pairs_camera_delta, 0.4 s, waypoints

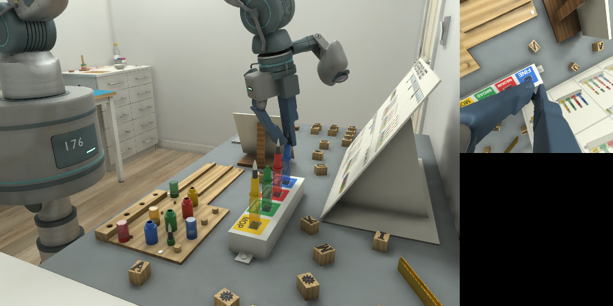R 117 -27 681, 21 89 41, 90 -34 28, 7. Base. Camera 336, -2 -94 -34

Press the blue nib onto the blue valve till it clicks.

position x=+0 y=+1 z=-1 rotation rx=+0.1 ry=-0.1 rz=+0.2 grip=-2 | base forward=+0 left=+0 turn_left=+0.0
